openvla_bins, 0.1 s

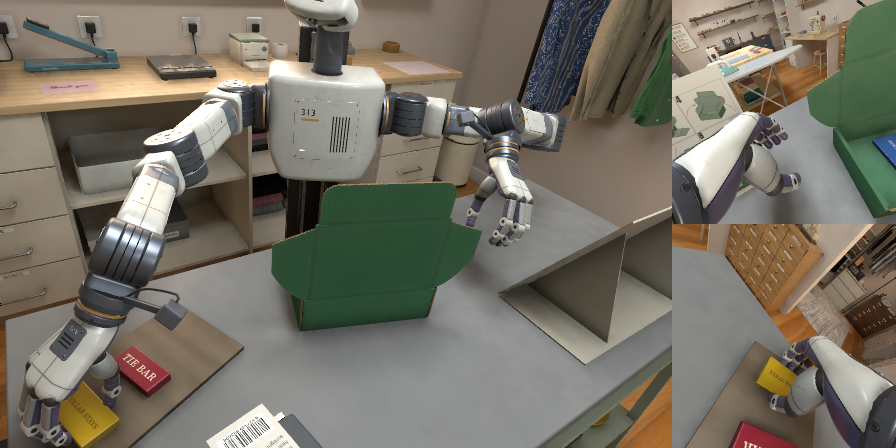R -320 246 561, -10 84 54, -56 40 -72, 44, tips 16 17 124, 21 76 125, 4 76 125, -13 76 121, -27 72 109. L 275 11 816, -39 88 26, -38 -42 82, 55, tips 15 -12 124, 21 -82 125, 4 -82 125, -13 -82 121, -28 -85 110. Base. Camera 562, 10 -84 -54

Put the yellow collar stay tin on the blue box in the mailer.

128 128 128 128 128 128 78 128 126 129 128 130 128 128 128 128 128 128 128 128 128 128 128 128 128 128 128 128 146 128 128 128 128 128 128 128 128 128 128 128 128 128 128 128 128 128 128
